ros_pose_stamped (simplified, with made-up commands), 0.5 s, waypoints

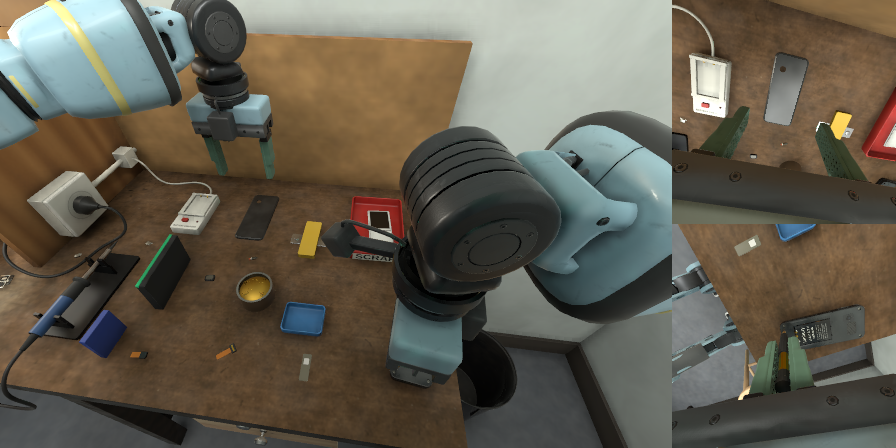R 375 -46 88, -1 1 -100, 99 -14 -1, 12. L 641 226 117, -1 0 -100, 1 -100 0, 76. Base. Head 8 45. Camera 236 11 412, 70 10 -71, 14 -99 0
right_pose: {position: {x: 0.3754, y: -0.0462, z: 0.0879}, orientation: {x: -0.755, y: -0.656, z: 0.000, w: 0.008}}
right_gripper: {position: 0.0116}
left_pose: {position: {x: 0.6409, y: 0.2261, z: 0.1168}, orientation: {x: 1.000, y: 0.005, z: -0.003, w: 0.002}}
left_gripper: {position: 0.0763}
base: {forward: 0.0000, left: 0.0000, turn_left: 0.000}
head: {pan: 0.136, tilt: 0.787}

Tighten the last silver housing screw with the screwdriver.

right_pose: {position: {x: 0.3761, y: -0.0467, z: 0.0759}, orientation: {x: -0.887, y: -0.462, z: 0.000, w: 0.004}}
right_gripper: {position: 0.0000}
left_pose: {position: {x: 0.6411, y: 0.2255, z: 0.1171}, orientation: {x: 1.000, y: 0.005, z: -0.003, w: 0.002}}
base: {forward: -0.0004, left: -0.0002, turn_left: 0.000}
